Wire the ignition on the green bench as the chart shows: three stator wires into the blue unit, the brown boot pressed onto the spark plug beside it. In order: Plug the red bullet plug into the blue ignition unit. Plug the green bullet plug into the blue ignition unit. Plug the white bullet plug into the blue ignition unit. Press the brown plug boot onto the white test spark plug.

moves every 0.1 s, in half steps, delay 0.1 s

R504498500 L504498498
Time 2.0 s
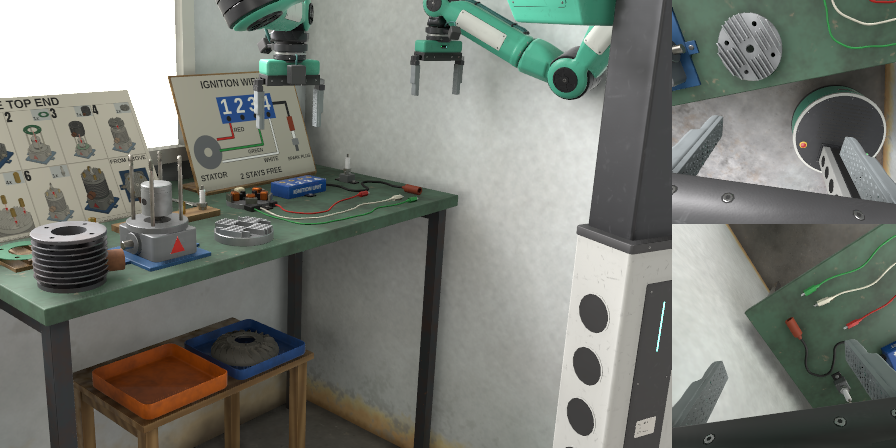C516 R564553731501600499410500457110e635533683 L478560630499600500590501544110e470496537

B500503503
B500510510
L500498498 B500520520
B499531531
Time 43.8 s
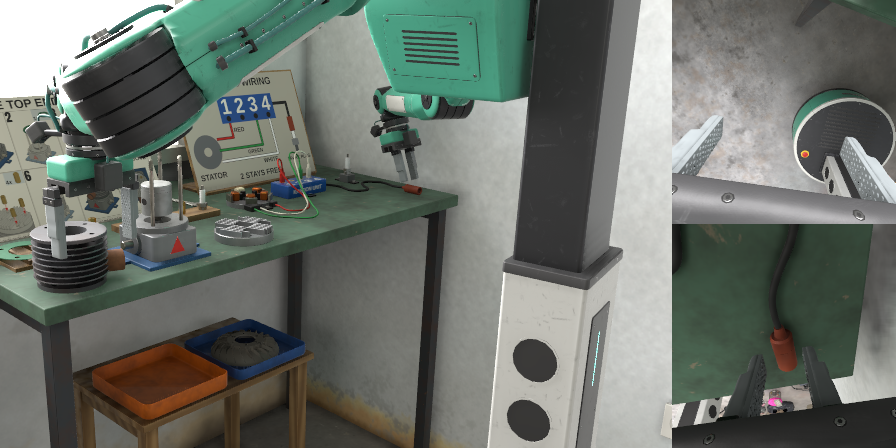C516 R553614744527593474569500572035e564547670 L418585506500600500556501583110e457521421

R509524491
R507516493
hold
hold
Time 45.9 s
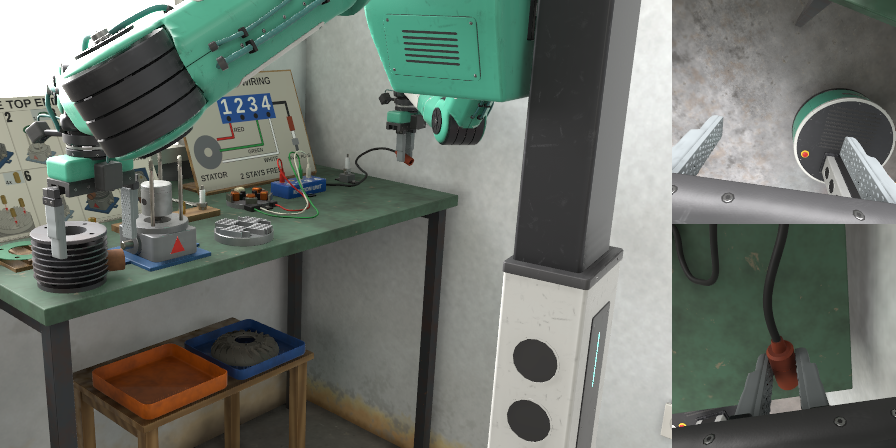C516 R546597748495600502568502574022e568559658 L418585506500600500556501583110e457521421

R461458528525498527500
R459462531525498527500
R457466533525498529500
R457470533525498529500
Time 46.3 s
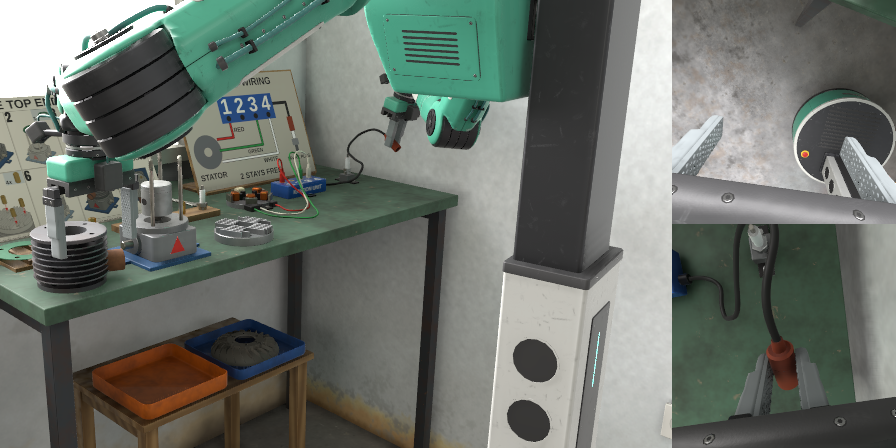C516 R537589755475595519566502575022e564560655 L418585506500600500556501583110e457521421

R455474533525500527500
R455480533525500527500
R455482533525498529500e489504489
R457488533525498529500
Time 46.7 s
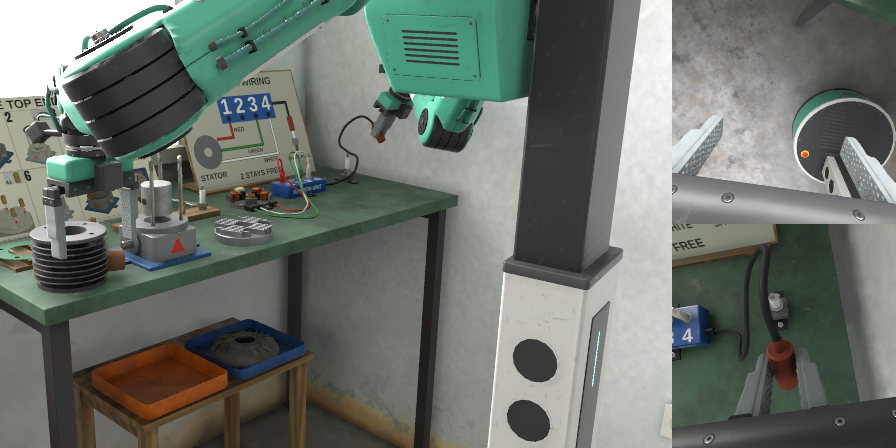C516 R527585762456583535565502576022e560561653 L418585506500600500556501583110e457521421

R459492533527498529500
R461494530527498529500
R463498528525498529500
R467502526525498529500
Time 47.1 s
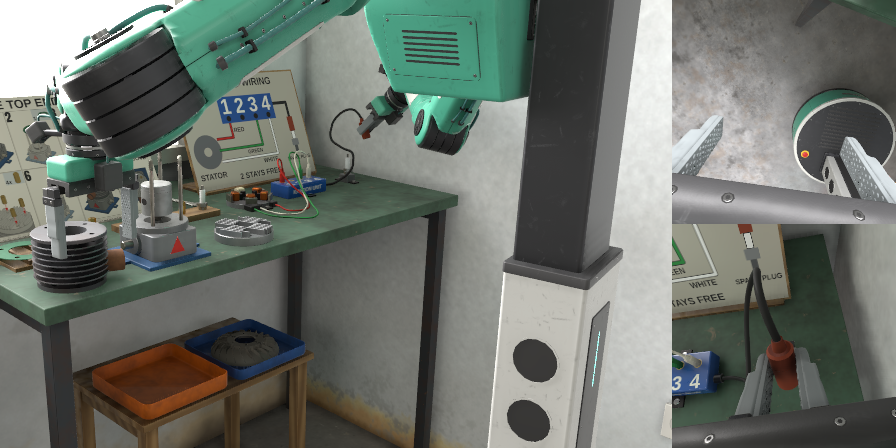C516 R518584768440564547563502578022e558561651 L418585506500600500556501583110e457521421

R470506523525498527500
R476510519523500526500
R479512514521500524500
R487512509516500520500
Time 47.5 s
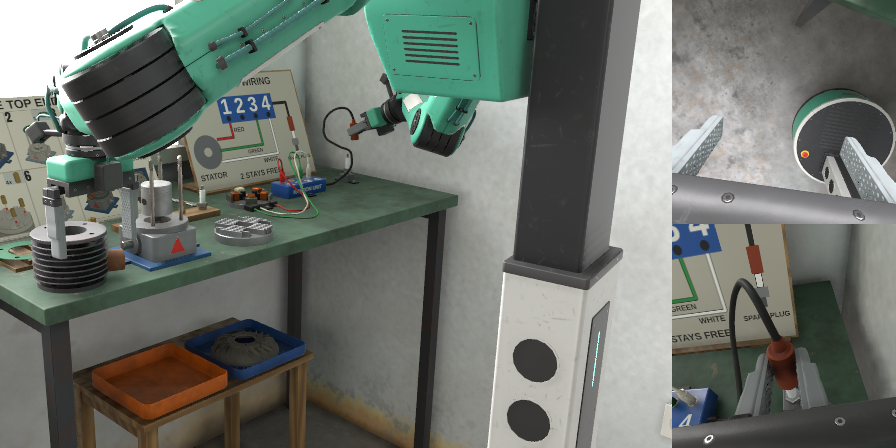C516 R512587773429543556562501579022e556561650 L418585506500600500556501583110e457521421

R491510509511500513500
R496506504507500507500
hold
hold
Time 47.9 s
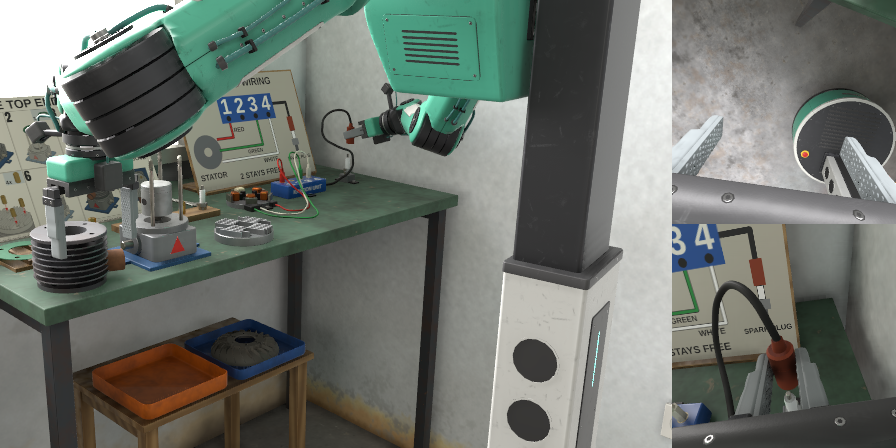C516 R511589774426535558562500579022e556561650 L418585506500600500556501583110e457521421

hold
hold
R496512500498500500500
R492526501496500500500
R494528501
